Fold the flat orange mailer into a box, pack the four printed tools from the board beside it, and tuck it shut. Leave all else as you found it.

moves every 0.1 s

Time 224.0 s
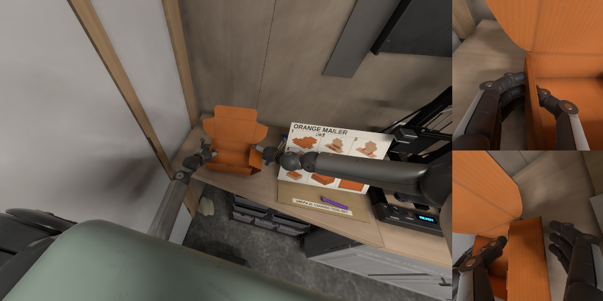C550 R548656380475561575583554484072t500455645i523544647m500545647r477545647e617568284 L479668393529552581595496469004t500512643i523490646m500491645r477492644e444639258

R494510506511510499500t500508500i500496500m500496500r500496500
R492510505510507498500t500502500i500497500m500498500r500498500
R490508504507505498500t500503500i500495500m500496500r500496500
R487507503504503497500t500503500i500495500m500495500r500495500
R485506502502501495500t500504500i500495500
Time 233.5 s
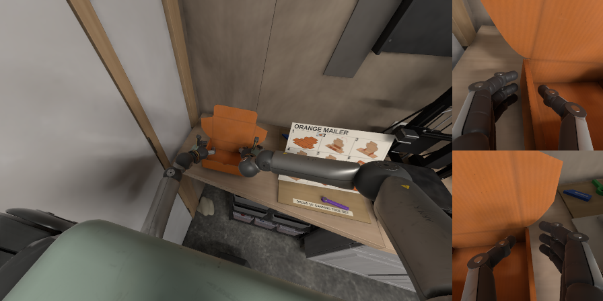C550 R536651377521553582596503474039t500471645i523528647m500527647r477527647e595582293 L476664391534551579593496463032t500526645i523476647m500477647r477477647e440638257

L501512498t500495500i500506500m500505500r500505500
L500507499t500495500i500505500m500505500r500505500
L500504499t500495500i500504500r500503500
Lt500497499
Lt500500501i500501500
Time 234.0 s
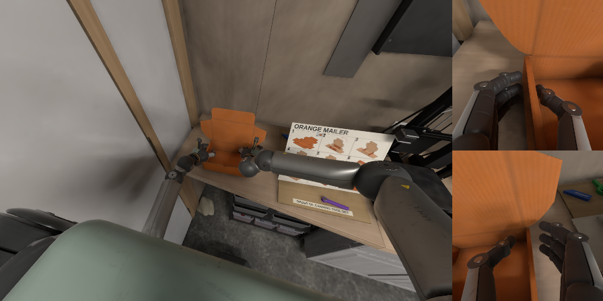C550 R536651377521553582596503474039t500471645i523528647m500527647r477527647e595582293 L476668391534551579593496463020t500520645i523482647m500483647r477482647e440638257

Lt500497500i500503500m500503500r500503500
Lt500496500i500505500m500505500r500505500
Lt500495500i500505500m500505500r500505500
Lt500495500i500505500m500505500r500505500
Lt500496500i500505500m500505500r500505500
Lt500495500i500501500m500506500r500505500
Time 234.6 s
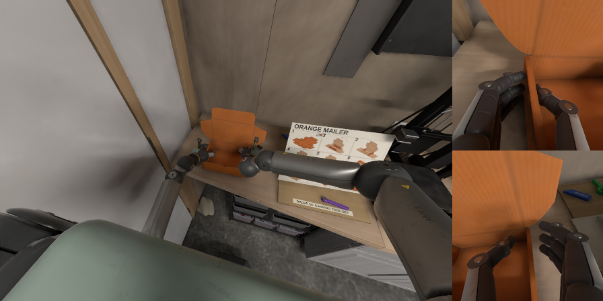C550 R536651377521553582596503474039t500471645i523528647m500527647r477527647e595582293 L476668391533551579593496463009t500515645i523488647m500489647r477489647e440638257

Lt500501500m500501500r500505500
Lt500498499i500503499m500502499r500501499
Lt500492496i500506498m500505497r500503498
Lt500486494i500508497m500508497r500506497
Lt500484493i500508497m500509497r500507497
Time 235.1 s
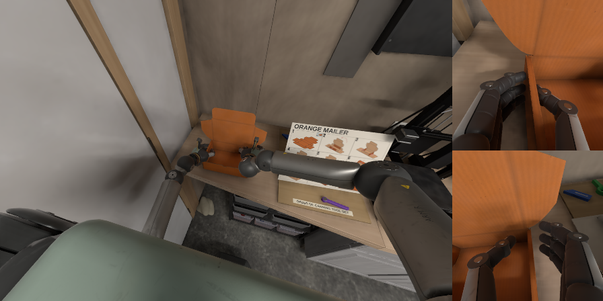C550 R536651377521553582596503474039t500471645i523528647m500527647r477527647e595582293 L476668391533551579593496463006t500514645i523490647m500490647r477491646e440638257

Lm500508497r500507497
Lt500486494i500508497
hold
L500499499498500501500
L500498499494500502500e497498511
L501499500489500502500
